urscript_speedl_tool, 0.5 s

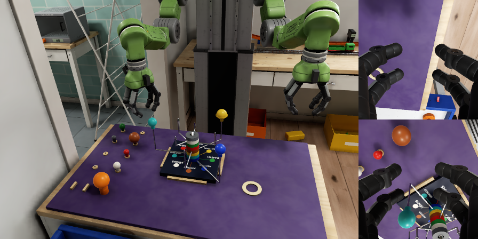R -148 459 837, 1 100 0, 75 -1 66, 39, tips 18 -27 146, 18 28 146, -18 28 146, -18 -27 147. L 350 424 731, 0 100 0, 99 0 -15, 38, tips 19 27 146, 18 -27 146, -18 -27 146, -18 27 146. Base. Camera 1408, -3 52 85, 100 6 0

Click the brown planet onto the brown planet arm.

speedl(in_tool([0.076, -0.057, 0.124, 0.00, 0.00, 0.00]), a=5) # right
rq_move(175) # right
set_thumb([0.000, 0.000, 0.000]) # right
set_index([0.000, 0.000, 0.000]) # right
set_middle([0.000, 0.000, 0.000]) # right
set_ring([0.000, 0.000, 0.000]) # right
speedl(in_tool([0.000, -0.001, 0.000, 0.00, 0.00, 0.00]), a=5) # left
rq_move(178) # left
set_thumb([0.000, 0.000, 0.000]) # left
set_index([0.000, 0.000, 0.000]) # left
set_middle([0.000, 0.000, 0.000]) # left
set_ring([0.000, 0.000, 0.000]) # left
set_base([0.000, 0.000, 0.000])
